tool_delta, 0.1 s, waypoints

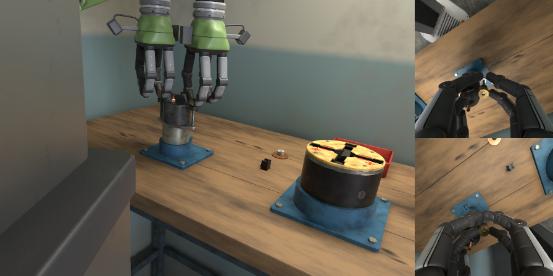R 1 139 625, 0 100 -1, 44 -1 -90, 0, tips 18 -9 144, 18 5 142, -18 16 146, -18 -17 146. L -103 138 657, 0 100 -1, -44 0 90, 4, tips 18 11 145, 18 -9 144, -18 -17 146, -18 17 146. Camera 274, 2 34 94, 100 -7 0

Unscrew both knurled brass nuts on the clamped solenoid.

R500500500500500501508t500495501i500507503m500496499r500503499 L501500500500500501506t500503501i500496501m500505499r500495499
